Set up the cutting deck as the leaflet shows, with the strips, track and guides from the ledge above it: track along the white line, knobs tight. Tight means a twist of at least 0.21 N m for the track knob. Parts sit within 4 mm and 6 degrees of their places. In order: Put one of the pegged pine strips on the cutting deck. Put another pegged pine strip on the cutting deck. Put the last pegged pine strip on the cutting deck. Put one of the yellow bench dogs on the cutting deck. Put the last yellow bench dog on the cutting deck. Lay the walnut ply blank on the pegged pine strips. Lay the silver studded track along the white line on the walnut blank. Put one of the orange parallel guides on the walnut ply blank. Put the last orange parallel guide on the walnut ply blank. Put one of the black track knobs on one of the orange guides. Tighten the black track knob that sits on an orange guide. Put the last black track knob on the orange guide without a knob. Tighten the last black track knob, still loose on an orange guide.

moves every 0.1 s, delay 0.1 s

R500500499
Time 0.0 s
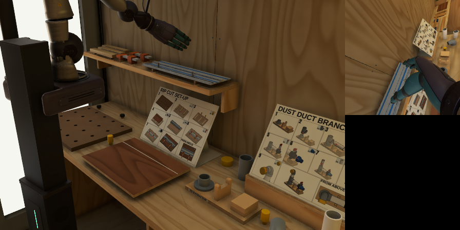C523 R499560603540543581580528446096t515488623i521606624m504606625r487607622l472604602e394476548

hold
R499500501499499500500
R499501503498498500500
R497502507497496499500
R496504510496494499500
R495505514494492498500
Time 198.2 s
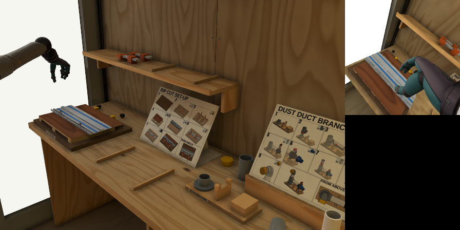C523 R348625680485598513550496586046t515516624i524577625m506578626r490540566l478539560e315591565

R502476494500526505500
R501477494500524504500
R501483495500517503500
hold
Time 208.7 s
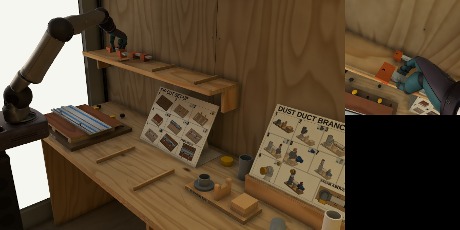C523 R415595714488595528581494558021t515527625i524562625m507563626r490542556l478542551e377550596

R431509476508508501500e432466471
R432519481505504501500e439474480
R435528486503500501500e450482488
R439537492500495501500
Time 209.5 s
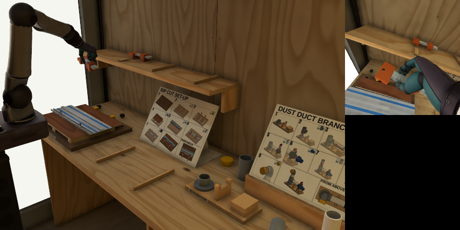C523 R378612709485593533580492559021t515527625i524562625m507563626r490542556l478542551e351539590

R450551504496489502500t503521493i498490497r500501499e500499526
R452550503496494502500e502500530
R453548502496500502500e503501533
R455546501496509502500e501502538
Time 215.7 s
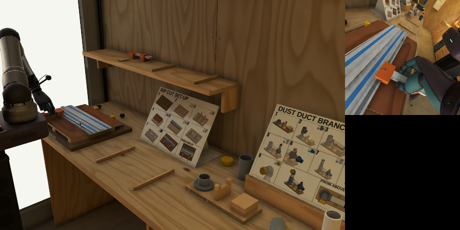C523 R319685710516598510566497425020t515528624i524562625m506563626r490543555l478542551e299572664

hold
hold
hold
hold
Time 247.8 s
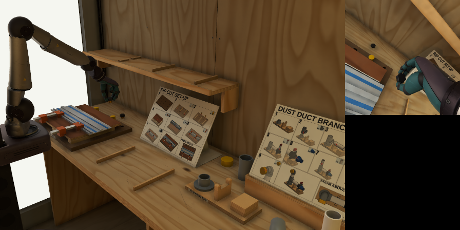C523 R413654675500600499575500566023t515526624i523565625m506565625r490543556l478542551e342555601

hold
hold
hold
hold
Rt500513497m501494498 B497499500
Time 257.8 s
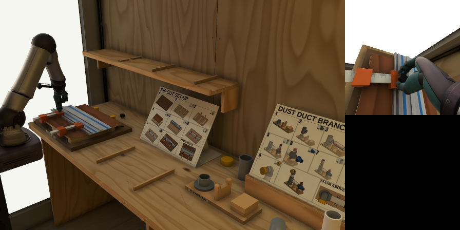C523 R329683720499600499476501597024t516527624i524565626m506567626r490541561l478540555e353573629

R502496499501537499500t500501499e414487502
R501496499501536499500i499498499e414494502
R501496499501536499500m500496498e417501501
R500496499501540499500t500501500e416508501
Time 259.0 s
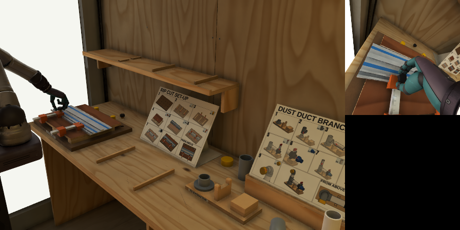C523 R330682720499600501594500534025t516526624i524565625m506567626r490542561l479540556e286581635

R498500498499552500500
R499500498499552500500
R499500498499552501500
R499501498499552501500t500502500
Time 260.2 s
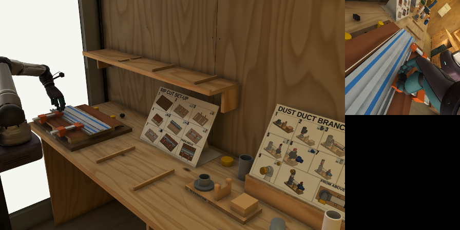C523 R330682720501600500571499430024t516527624i524565625m507568626r490542561l479540556e288604655

hold
Rm500496499
Rt500501500i500499500m500499500
Rt500499500i500501500m500501500
Rt500497500i500503500m500503500
R500500498t500495500i500504500m500504500
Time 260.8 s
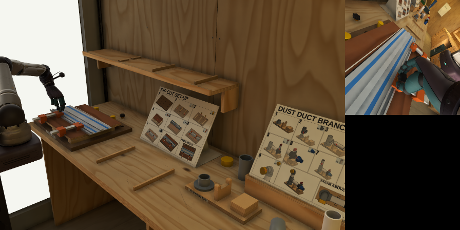C523 R329682720500600500571500430026t516527624i525566626m507570626r490542561l479540556e288604655

Rt500497500
hold
Ri500502500m500500499r500500501l500500501
R501499499500497500500t500496500i499505500m500502499r500500502l500500502
R499499499500479500500t499494500i499507500m500504499l500499503
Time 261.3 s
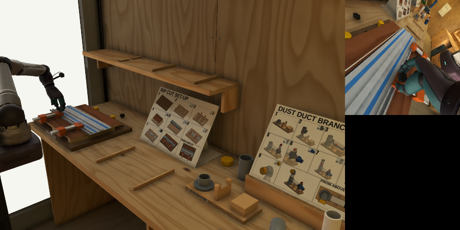C523 R329682720500600500571500430033t516523624i525570626m507573626r490542562l479540556e288604655

R497499500501457500500r500500502
R496499499501438500500
R497498498501428500500r500500502l500500501
R498498497500424499500r500499501
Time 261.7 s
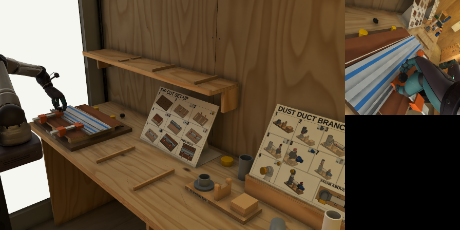C523 R329682720499600500594501467044t515517624i524577626m507577625r490541564l478539559e282594645

R499498496500423499500r500499501
R499499496501422499500r500499501
R499499496501423500500
R499499496501432500500
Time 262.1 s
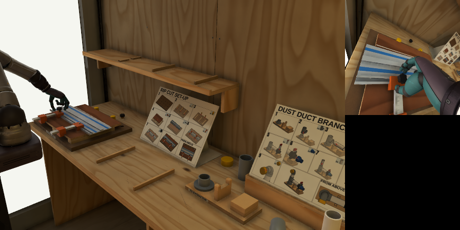C523 R329682720499600499593501537045t515517624i524577626m507577625r490541566l478539559e285582636

R499498497502442500500
R499498497502450500500
R500498498502455500500e574482496
R501497499502460500500
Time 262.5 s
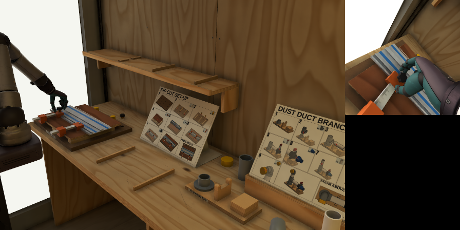C523 R329683719500600499543501590045t515517624i524577626m507577625r490540566l478539559e310569631

R502496500502463500500
R502496500501465500500e585500496
R502496500501465501500e587507496
R502496500501463501500e590516495
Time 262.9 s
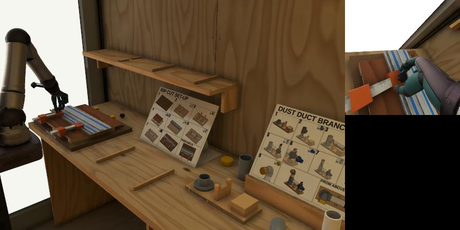C523 R329683719501600499509501600045t515517624i524577626m507577625r490540566l478539559e328568630

R502496500501459501500e593526495
R502495500502456501500e592536495
R502495501502449502500e592550498
R503494502502440502500e588565505
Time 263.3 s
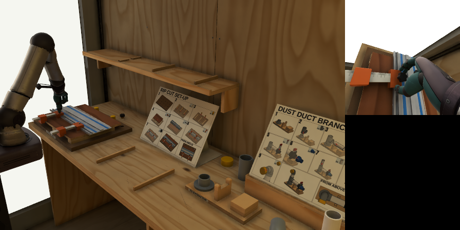C523 R329683719501600498467502594045t515517624i524577626m507577625r490540566l478539559e355574628

R504495502501431502500
R504495502501426502500
R504497502501424502500
R503498501501424501500
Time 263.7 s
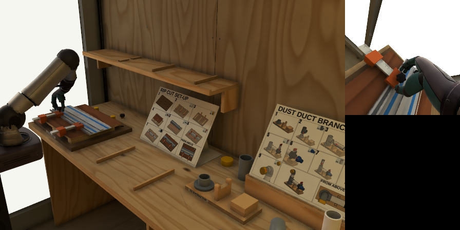C523 R329682719501600499415501552045t515517624i524577626m507577625r490540566l478539559e379594632

R502499500500423501500t500503500i500498500m499498500l501500500
R499500499500423501500t500504500i500497500r500500498l501500498
R498500498499435501500t500503500r500500499l501500500
R498499497499458501500t500501500i500499500m500499500r500500501
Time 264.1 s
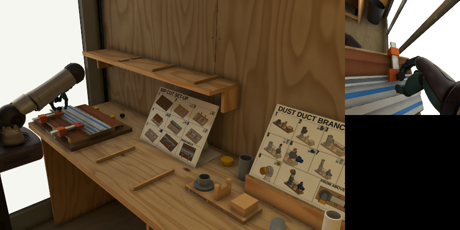C523 R330682720501600501404501472041t515519624i524575626m506576625r490540566l479539559e376612647

R499499497499479500500t500499500r500500501
Rr500500501
hold
hold
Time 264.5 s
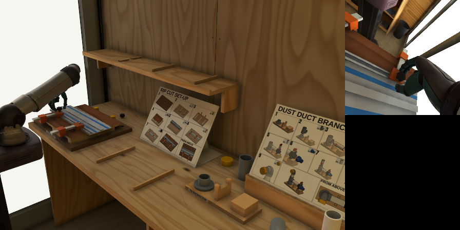C523 R329682720499600500420500440040t515520624i524574626m506575625r490540566l479539559e369617655

R500499499
R500498498
R499497496499500499500
R498496496t500505500i500494500m500495500
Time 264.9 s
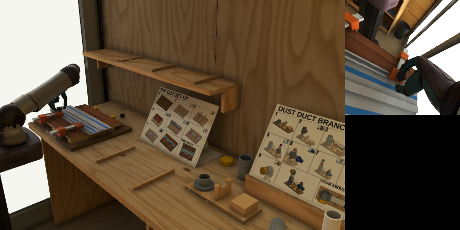C523 R329682720500600500421500439040t515519624i524574626m506575625r490540566l479539559e368617655

hold
R499498497t500505500i500494500m500495500
R500499498t500504500i500494500m500495500
Rt500504500i500494500m500495500
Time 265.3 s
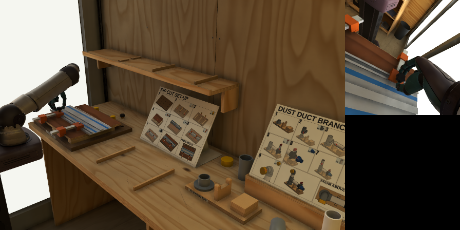C523 R329682719501600499421500439029t515524624i524568626m506569625r490540566l479539559e368616655

Rt500504500i500496500m500495500
R500499499500508500500t500499500i500499499m500495500
R500499499501524500500t500503499i500495498m500499499
R501499499501538500500t500505499r500500498l500500499
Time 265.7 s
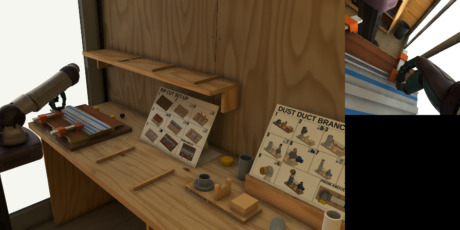C523 R329682719500600499419500442026t515525625i524566626m506565626r490540566l479539559e368616655

R501499499501548500500i499495499r500500497l500500498
R501498499500551500500t501505499l500500497
R501498500500553500500t502504499r500501498e524472462
R501498500500553500500r500501498
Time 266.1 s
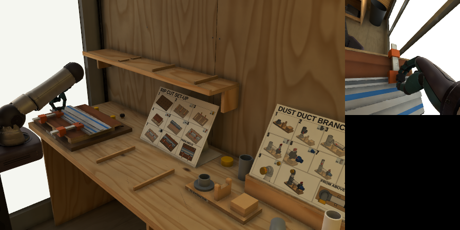C523 R329682719501600499401501487025t514526624i524566626m506566625r490540563l479540557e377610645

R501499500501553500500
R501499499501553500500
R501499499501553500500
R501499499501552500500
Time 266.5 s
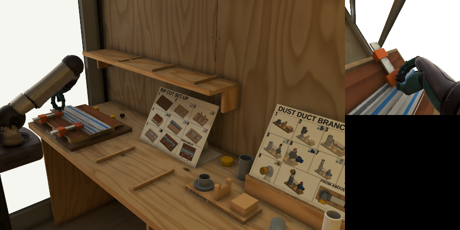C523 R329682719501600499410502543025t515525624i524565626m506566625r490541562l479539556e380599634

R501499499501552500500
R500500499501552500500
R500500498501553500500
R500500498501550500500
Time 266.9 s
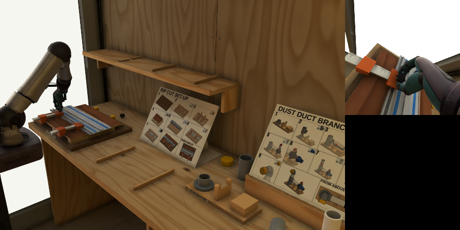C523 R329682719501600498454502589025t514525624i524564625m506565625r490541562l479539556e363578628

R500499499502545499500e410464501
R501498499502540499500
R500498499501538499500e414484503
R500498499501537499500
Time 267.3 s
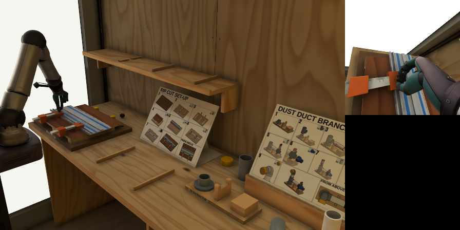C523 R329682719500600499494501600025t514525624i524564625m506566625r490541562l479539556e342570629

R500498499500537499500e418499502
R500499499500540499500
R500499499500544499500e421513503
R500498499501549498500
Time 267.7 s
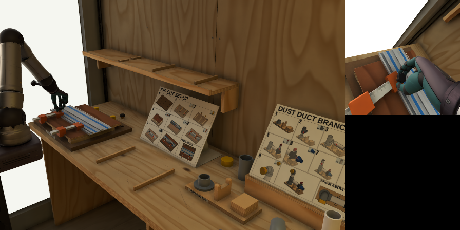C523 R330682719499600499534502594025t514525624i524565626m506566625r490541562l479539556e317568630

R500498499501551498500
R499499499500553498500
R499499499500553498500
R499499499500553499500e467532519
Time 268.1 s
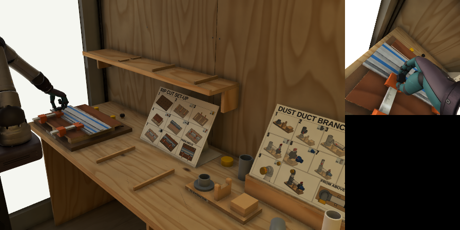C523 R330682719500600499578501562025t514525624i524564626m506566625r490541562l479539556e295574632

R499499499500552499500
R499500499500552499500
R499500499499552499500
R500500499499553500500t503505500i499497500m500498500
